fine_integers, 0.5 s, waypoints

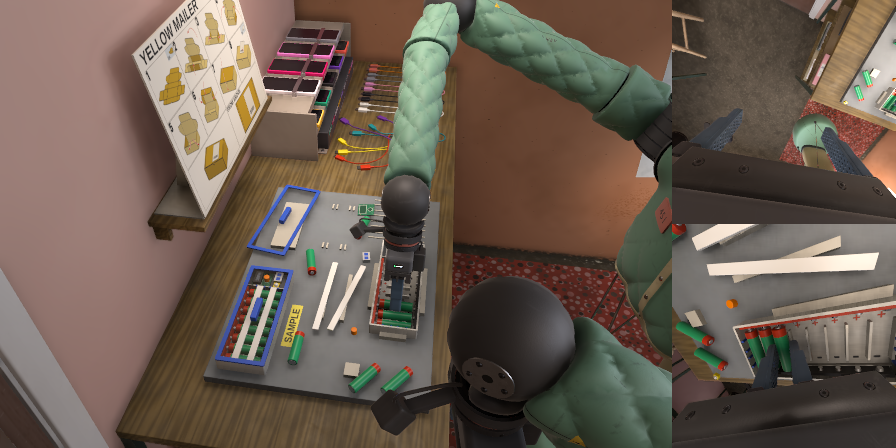R 667 90 45, 4 29 -96, -13 -95 -29, 17. L 631 536 325, 0 0 -100, 0 -100 0, 110. Camera 741 786 865, 4 -74 -67, -100 -4 -2
66746,8959,4504,-28430,1967,-284,1698,63051,53608,32497,31404,7,-27,11000

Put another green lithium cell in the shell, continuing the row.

66678,8960,4458,-28353,1961,-279,3198,63032,53597,32515,31393,4,-27,11000
